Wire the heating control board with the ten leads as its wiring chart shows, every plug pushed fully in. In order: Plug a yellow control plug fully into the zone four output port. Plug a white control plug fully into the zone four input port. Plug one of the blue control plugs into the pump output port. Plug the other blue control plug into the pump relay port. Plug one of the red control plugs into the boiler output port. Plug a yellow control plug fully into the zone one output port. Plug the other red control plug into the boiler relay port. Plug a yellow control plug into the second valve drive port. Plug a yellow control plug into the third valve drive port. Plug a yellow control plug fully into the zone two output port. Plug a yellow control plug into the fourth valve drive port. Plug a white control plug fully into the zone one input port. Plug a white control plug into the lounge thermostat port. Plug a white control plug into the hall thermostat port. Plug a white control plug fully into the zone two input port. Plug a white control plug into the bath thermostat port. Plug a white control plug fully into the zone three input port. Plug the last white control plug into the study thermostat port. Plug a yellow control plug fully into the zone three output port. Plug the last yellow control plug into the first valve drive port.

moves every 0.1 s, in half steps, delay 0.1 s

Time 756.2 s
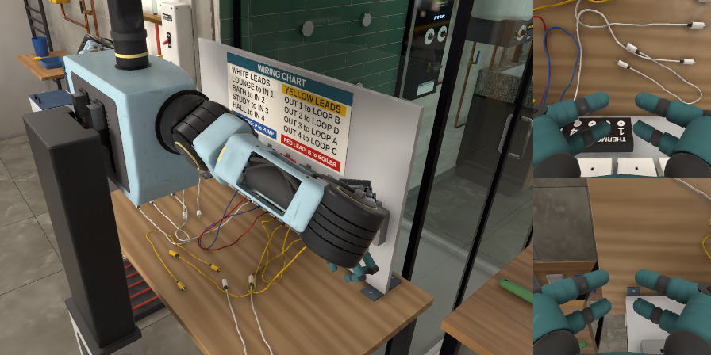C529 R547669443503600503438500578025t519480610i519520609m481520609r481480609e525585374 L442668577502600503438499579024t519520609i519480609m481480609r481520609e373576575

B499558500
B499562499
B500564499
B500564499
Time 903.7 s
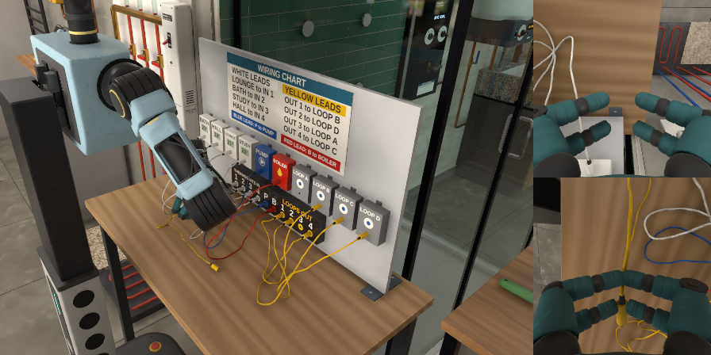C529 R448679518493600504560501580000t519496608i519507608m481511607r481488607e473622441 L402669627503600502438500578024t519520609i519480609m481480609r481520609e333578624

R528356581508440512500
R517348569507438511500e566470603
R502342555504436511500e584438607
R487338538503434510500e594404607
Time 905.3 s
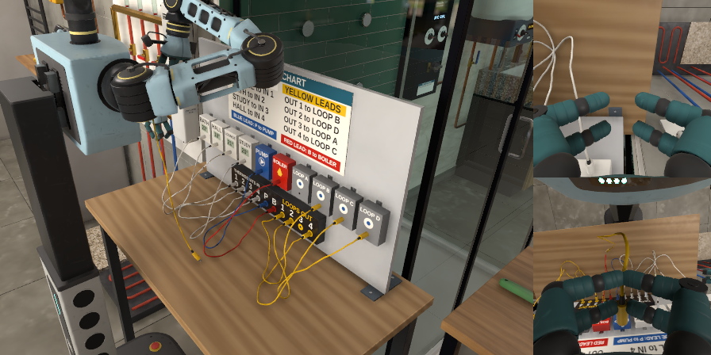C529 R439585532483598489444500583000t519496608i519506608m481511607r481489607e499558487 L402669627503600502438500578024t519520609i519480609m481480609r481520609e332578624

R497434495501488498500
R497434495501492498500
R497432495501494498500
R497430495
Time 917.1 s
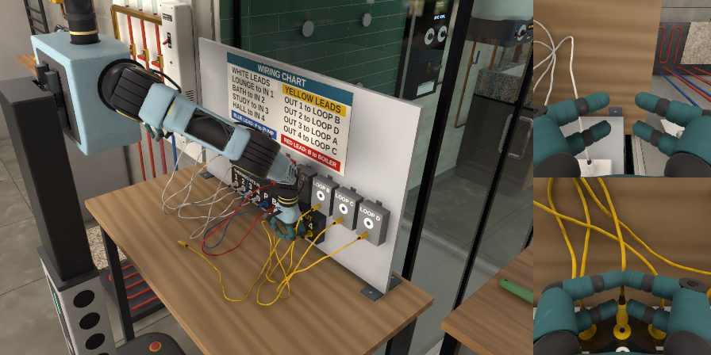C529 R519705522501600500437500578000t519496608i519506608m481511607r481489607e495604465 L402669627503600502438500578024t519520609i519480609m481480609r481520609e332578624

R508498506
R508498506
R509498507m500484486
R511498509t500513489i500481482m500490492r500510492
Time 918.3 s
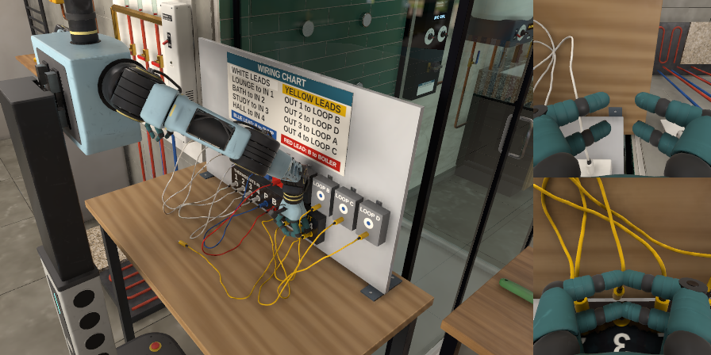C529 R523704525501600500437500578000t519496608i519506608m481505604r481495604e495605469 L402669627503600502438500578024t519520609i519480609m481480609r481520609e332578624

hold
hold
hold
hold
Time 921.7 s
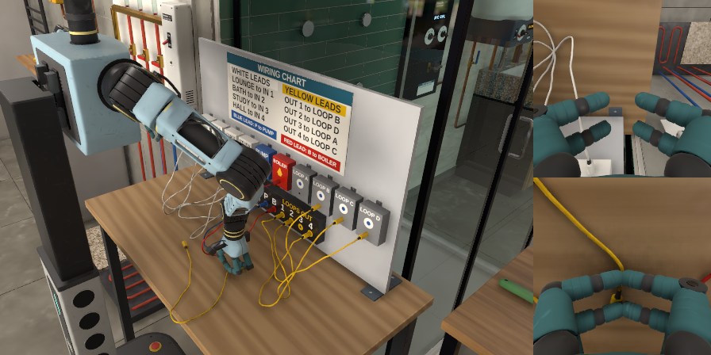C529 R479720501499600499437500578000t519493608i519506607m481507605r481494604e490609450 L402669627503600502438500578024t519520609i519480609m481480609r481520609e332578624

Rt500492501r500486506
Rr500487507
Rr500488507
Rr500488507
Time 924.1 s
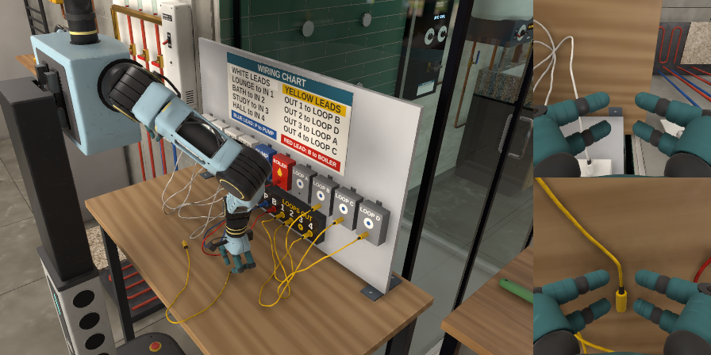C529 R481718500498600499447500585024t519480609i519520609m481520609r481479609e490607448 L402669627503600502438500578024t519520609i519480609m481480609r481520609e332578624

R501524498
R500514497
hold
hold
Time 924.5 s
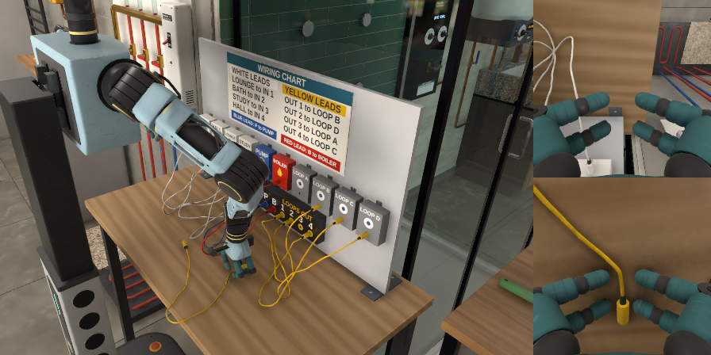C529 R481722500499600499448500586024t519480609i519520609m481520608r481480609e489610450 L402669627504600502438500578024t519520609i519480609m481480609r481520609e332578624

hold
Rt500505500i500495500m500496501r500504501
hold
Rm500496501r500504501
Rt500505501i500496501m500496501r500504501
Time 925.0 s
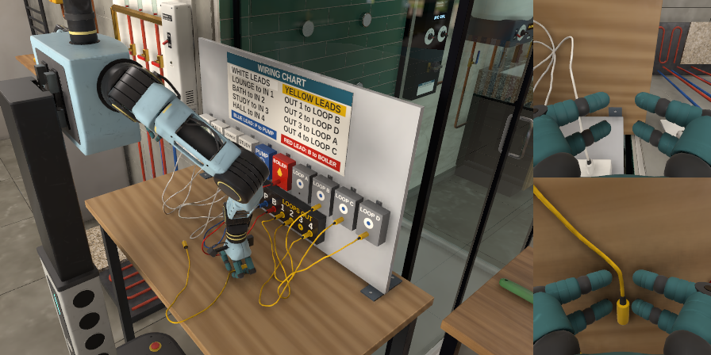C529 R481722500499600499448500586017t519484609i519517609m481517608r481482608e489610450 L402669627503600502438500578024t519520609i519480609m481480609r481520609e332578624

Ri500496501m500496501r500504501
Rt500505501i500496501m500496501r500504501
Rt500505500i500495500m500501501r500499501
Rt500505500i500495500
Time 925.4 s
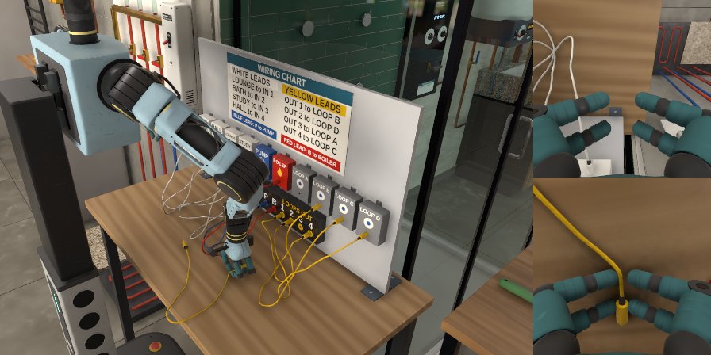C529 R481722500499600499448500586007t519489609i519513609m481513609r481486609e489610450 L402669627504600502438500578024t519520609i519480609m481480609r481520609e332578624

Rt500505500i500495500
Rt500505500i500495500
Rt500503498i500496497m500496498r500504498
Rt500508493i500487490m500487491r500513491
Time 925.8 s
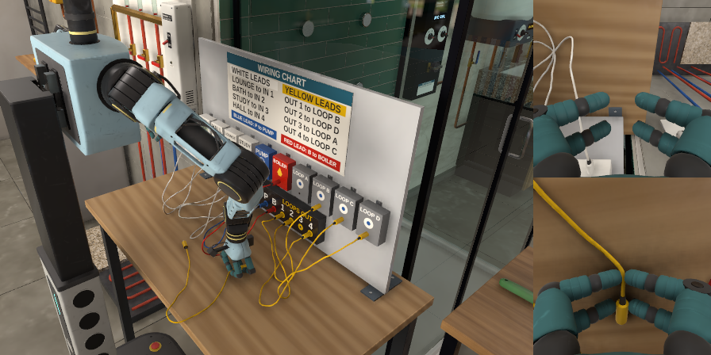C529 R481722500499600499448500586001t519493610i519510610m481514609r481485609e489610450 L402669627504600502438500578024t519520609i519480609m481480609r481520609e332578624

Rt500512488i500481482m500481484r500519484
Rt500513488i500480482m500481484r500519484
hold
hold
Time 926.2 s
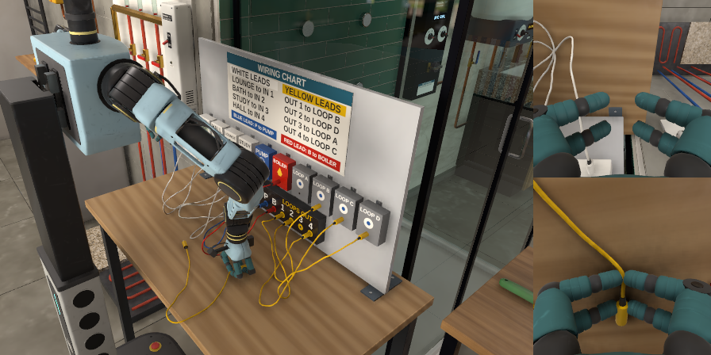C529 R481722500499600499448500586000t519493608i519509608m481512607r481488607e489610450 L402669627503600502438500578024t519520609i519480609m481480609r481520609e332578624

R498490499
R498476499502500497500
R502446501505500494500
R508420503506500492500
R523394513506498492500
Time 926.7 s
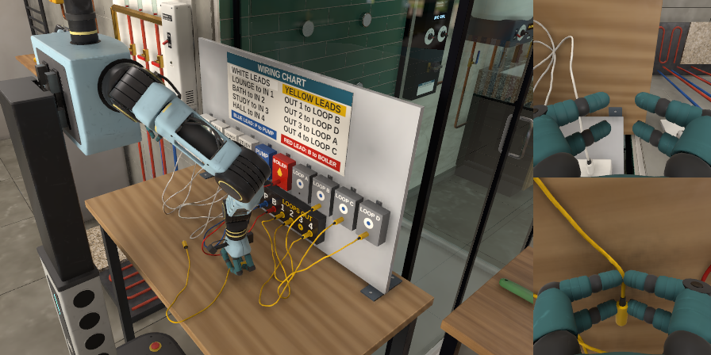C529 R481717500501600500448500586000t519493608i519509608m481512607r481488607e489608448 L402669627503600502438500578024t519520609i519480609m481480609r481520609e332578624

R541376522504496495500e520434468
R562372534502494497500e523432480
R580378543500490500500
R599398553500486500500
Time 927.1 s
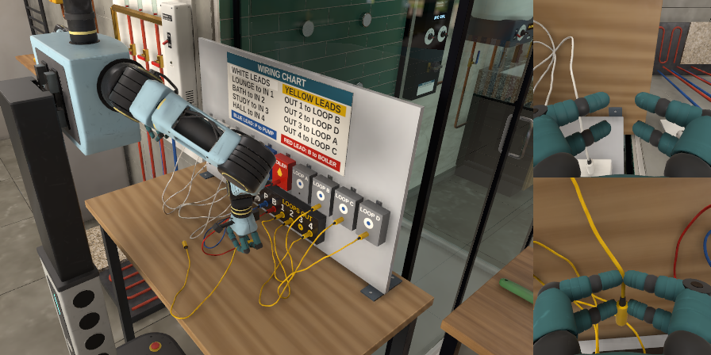C529 R488699504504600503446500584000t519493608i519509608m481512607r481488607e492599442 L402669627503600502438500578024t519520609i519480609m481480609r481520609e332578624

R614424559500482500500
R615474558501482498500
R606524553501482498500
R576574540501486498500
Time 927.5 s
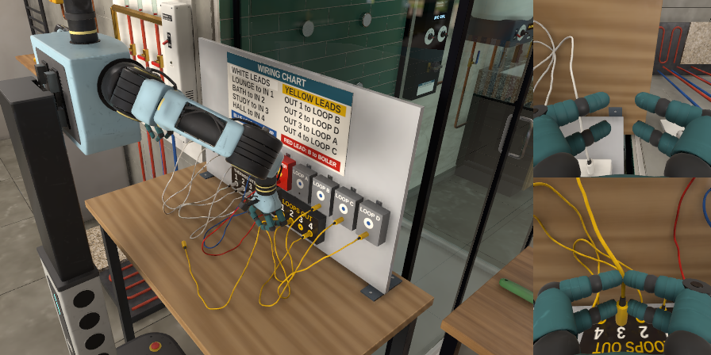C529 R506689513503600503439499579000t519493608i519509608m481512607r481488607e495593445 L402669627503600502438500578024t519520609i519480609m481480609r481520609e332578624

R549602528
R535590523501494496500
R533564523
R528532520502494494500
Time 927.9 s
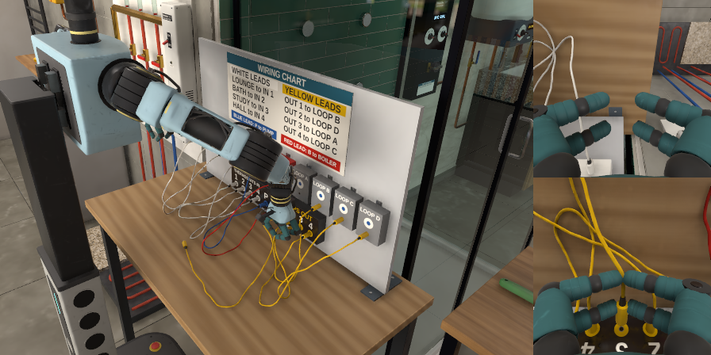C529 R515703519503600503435500576000t519494608i519508608m481512607r481488607e496601457 L402669627503600502438500578024t519520609i519480609m481480609r481520609e332578624

R522516517
R513506510502496497500t500511490i500483485
Rt500511491
hold
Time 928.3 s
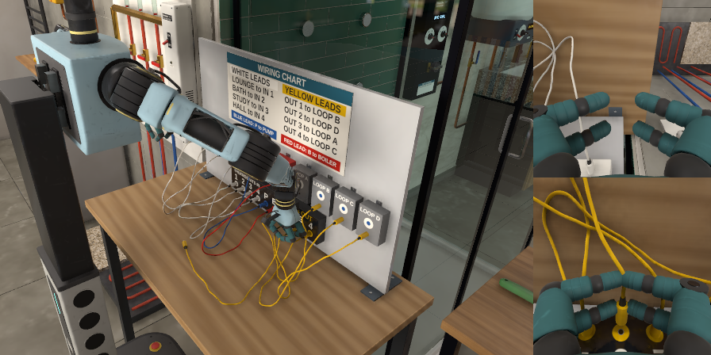C529 R518706521505600504433500574000t519495607i519506606m481512607r481488607e495604462 L402669627503600502438500578024t519520609i519480609m481480609r481520609e332578624

hold
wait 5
R501498498
R504498501
R508496503
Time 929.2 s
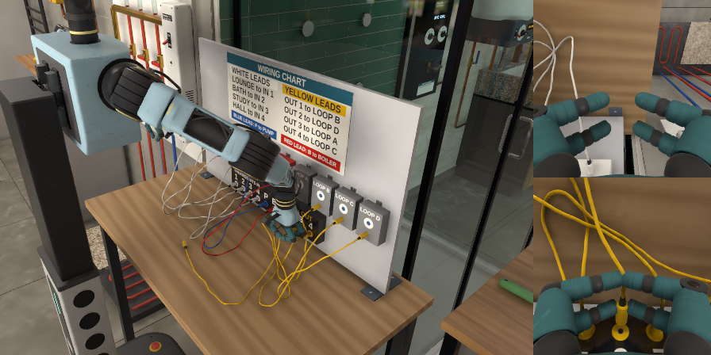C529 R519706522505600505433500574000t519495607i519506606m481512607r481488607e495604462 L402669627503600502438500578024t519520609i519480609m481480609r481520609e332578624

R508498506
R508498506
R508498506
R508498506
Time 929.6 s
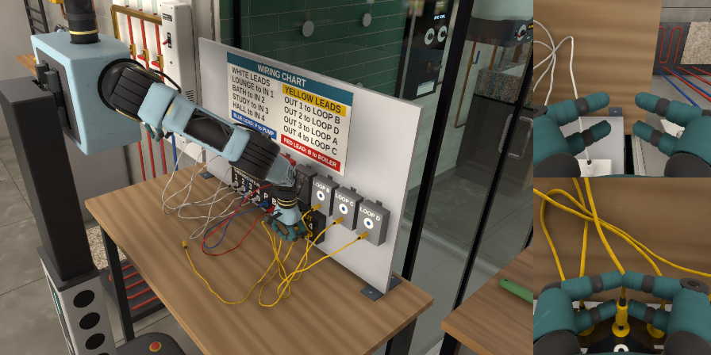C529 R520705523505600505433500574000t519495607i519506606m481512607r481488607e495604463 L402669627503600502438500578024t519520609i519480609m481480609r481520609e332578624

R509498507
R511500509
R513500510
R517500511
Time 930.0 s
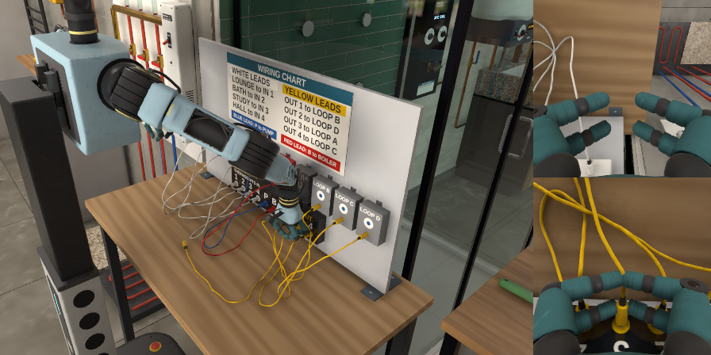C529 R521705524505600505433500574000t519495607i519506606m481512607r481488607e495604464 L402669627504600502438500578024t519520609i519480609m481480609r481520609e332578624

R517498514
R516498512
hold
R504500501
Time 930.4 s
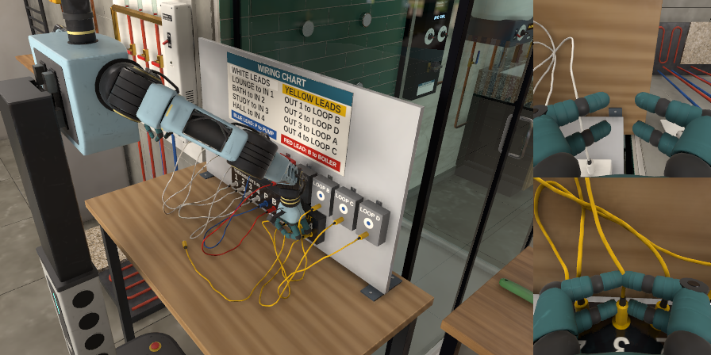C529 R523705525505600505433500574000t519495607i519506606m481512607r481489607e495605466 L401669627504600503438500578024t519520609i519480609m481480609r481520609e333578624

R498498496
R497500495
hold
hold
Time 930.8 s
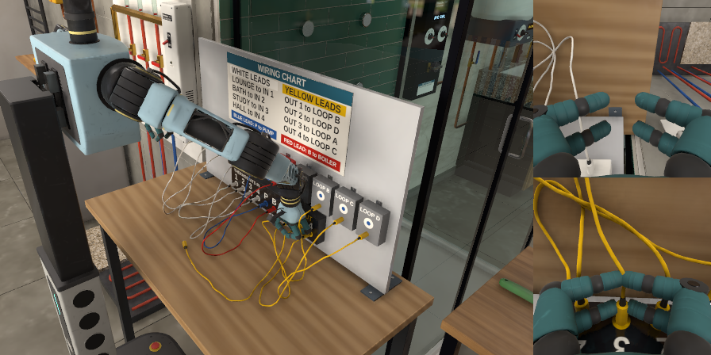C529 R523705525506600505433500574000t519495607i519506606m481512607r481489607e495605466 L402669627503600502438500578024t519520609i519480609m481480609r481520609e333578624

hold
Ri500485486
Rt500505495i500491492m500487490r500512490
Rt500494500i500503499m500499498r500501498
Rt500486502i500513503m500507502r500493502
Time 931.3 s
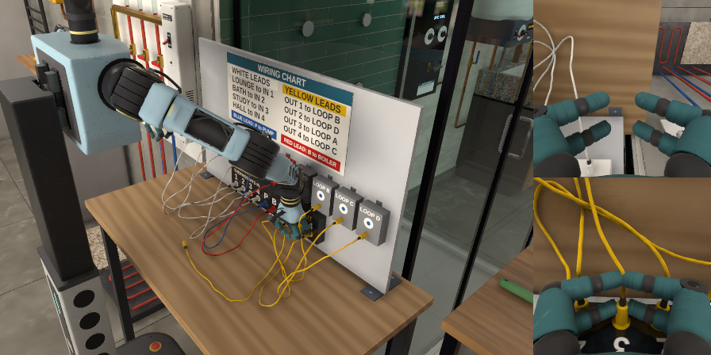C529 R523705525505600505433500574000t519495607i519506606m481512607r481488607e495605466 L402669627503600502438500578024t519520609i519480609m481480609r481520609e332578624

Rt500486502i500515503m500509502r500492502
Rt500489502i500513502m500509502r500491502
Rt500496501i500506501m500507502r500492502
Ri500501500m500506501
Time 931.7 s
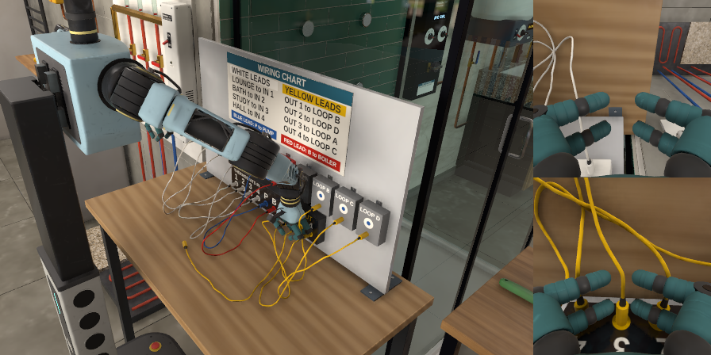C529 R522705525505600505433500574023t519480609i519519609m481518608r481482608e495605465 L402669627504600502438500578024t519520609i519480609m481480609r481520609e332578624

Rr500495501
hold
R500500497m500503502r500497502
R497492495499500502500e506490502
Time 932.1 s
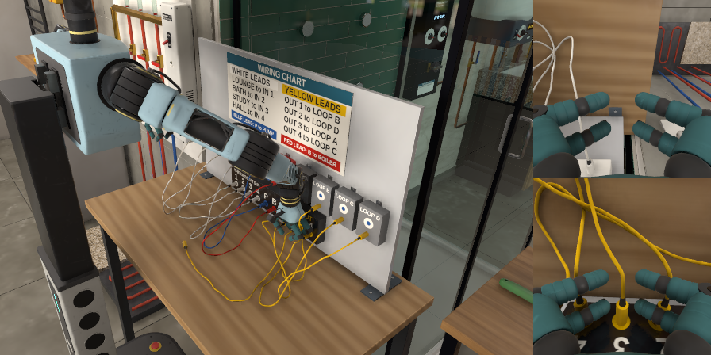C529 R522705525505600505433500574025t519479609i519520609m481521608r481479608e495605465 L402669627503600502438500578024t519520609i519480609m481480609r481520609e332578624

R491482493m500502502
R477460484498496503500
R459440478496490505500m500498500r500501500
R426422474495474503500m500497499r500503499
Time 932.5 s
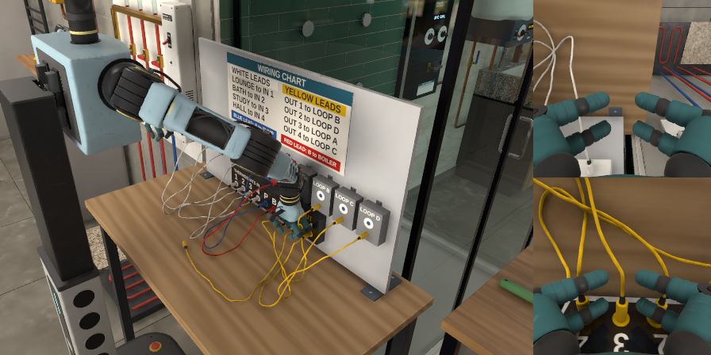C529 R521703524505600504433500574025t519479609i519520609m481523610r481477610e496602464 L402669627503600502438500578024t519520609i519480609m481480609r481520609e332578624

R392418476495458503500
R362430485496444502500
R343446495496436502500t500501499
R334460504495432503500
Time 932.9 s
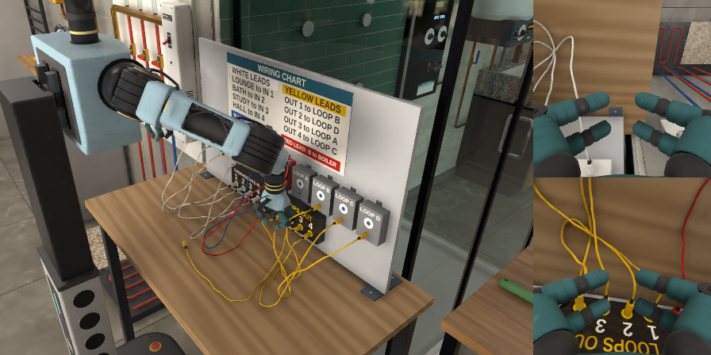C529 R507691520503600503420501560025t519480609i519520609m481521609r481479609e497596454 L402669627503600502438500578024t519520609i519480609m481480609r481520609e332578624

R330466508495430503500
R329468507495430503500e504510534
R326468507495428503500
R327470506495428503500
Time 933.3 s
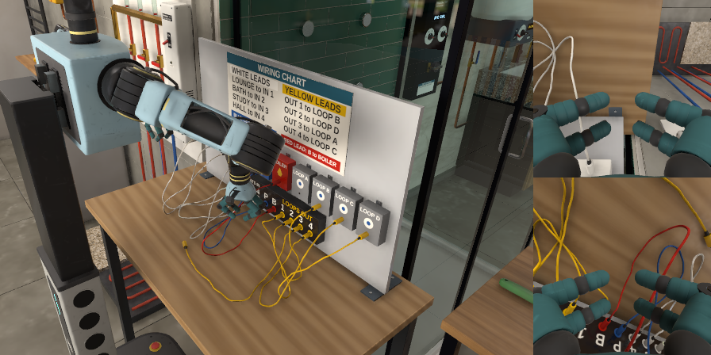C529 R481685521502600501404502527024t519480609i519520609m481521609r481479609e497596454 L402669627503600502438500578024t519520609i519480609m481480609r481520609e332578624

R329474507495430503500
R334492506496432502500
R347518506496438502500
R385568503498454503500
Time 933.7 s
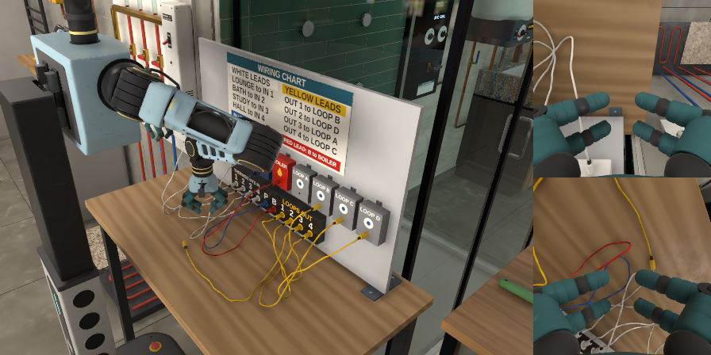C529 R454681523501600499401501488024t519480609i519520609m481521609r481479609e497601466 L402669627503600502438500578024t519520609i519480609m481480609r481520609e332578624

R430612501498472503500
R468636498
R489632494
R498606493
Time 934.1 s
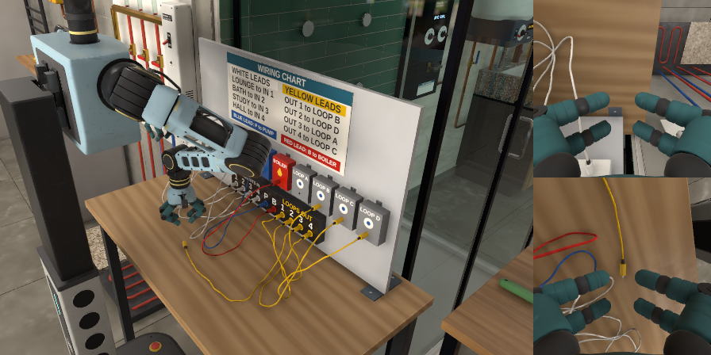C529 R439695524501600496405500468024t519480609i519520609m481521609r481479609e490611477 L402669627504600502438500578024t519520609i519480609m481480609r481520609e332578624

R501574496503500500500
R502542497
hold
hold
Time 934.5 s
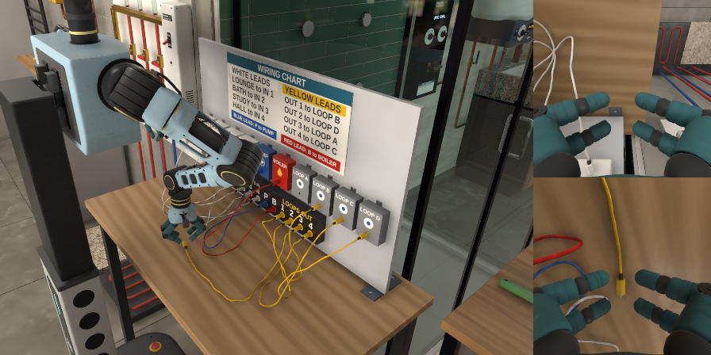C529 R439709523501600497405500468024t519480609i519520609m481521609r481479609e486617478 L402669627503600502438500578024t519520609i519480609m481480609r481520609e332578624

hold
hold
hold
R500508497
R501518498e497502508
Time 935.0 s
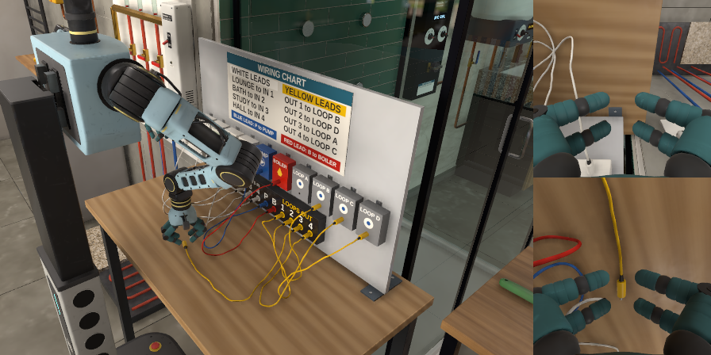C529 R439710523501600497405500468024t519480609i519520609m481521609r481479609e486617478 L402669627503600502438500578024t519520609i519480609m481480609r481520609e332578624

R501536498
R503548500503502500500
R501554498
R501548498
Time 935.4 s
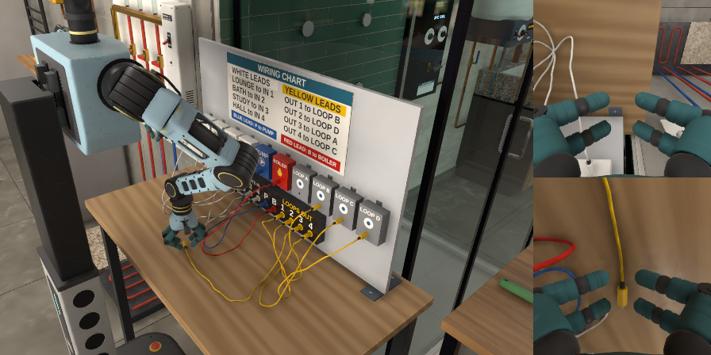C529 R439716524501600498405500468024t519480609i519520609m481521609r481479609e484618479 L402669627503600502438500578024t519520609i519480609m481480609r481520609e332578624

R500538497
R500524497
R500514497
hold
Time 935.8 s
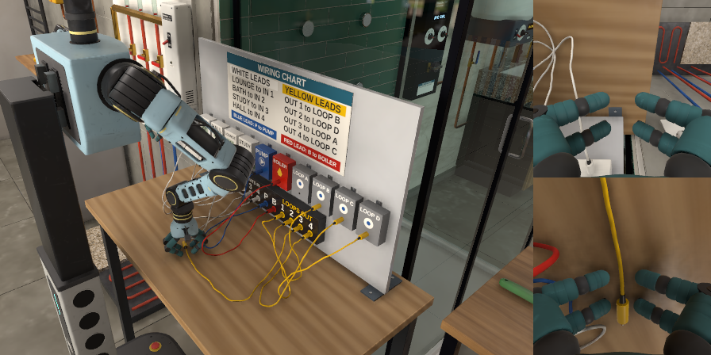C529 R439722524501600498405500469024t519480609i519520609m481520609r481480609e481621480 L402669627504600502438500578024t519520609i519480609m481480609r481520609e332578624

hold
hold
Rt500504501i500495501m500496501r500504501
hold
Rt500505501m500496501r500504501
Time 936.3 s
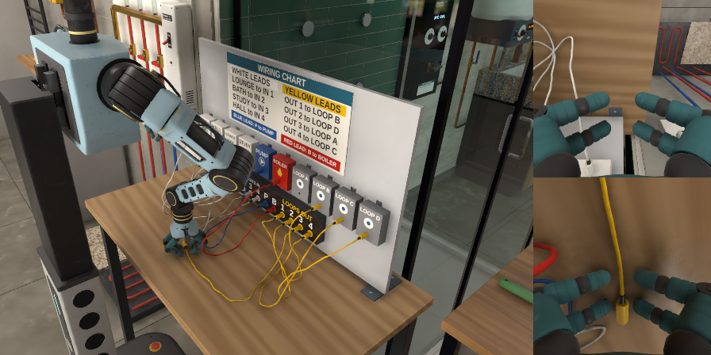C529 R439722524501600499405500469020t519482609i519518609m481518608r481481608e481621480 L402669627504600502438500578024t519520609i519480609m481480609r481520609e333578624

Rt500505500i500495500m500496501r500504501
Rt500505500i500495500m500496501r500504501
Rt500505500i500495500m500496501r500504501
Rt500505500i500495500m500498501r500502501
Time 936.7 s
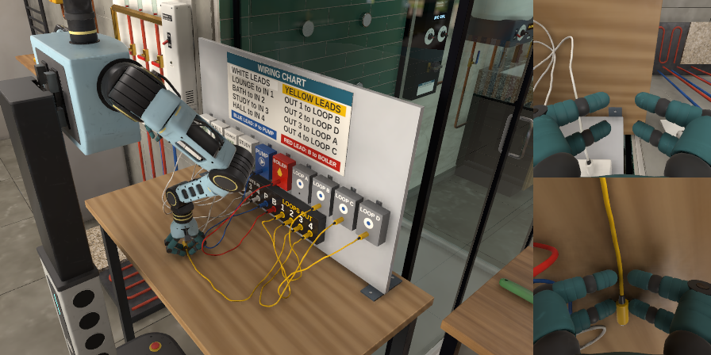C529 R439722524501600499405500469008t519489609i519512609m481514608r481486608e481621480 L402669627504600502438500578024t519520609i519480609m481480609r481520609e332578624

Rt500505500i500495500m500501500r500499500
Rt500505500i500495500m500501500r500499500
Rt500505500i500495500
Rt500505500i500495500m500501501r500499501
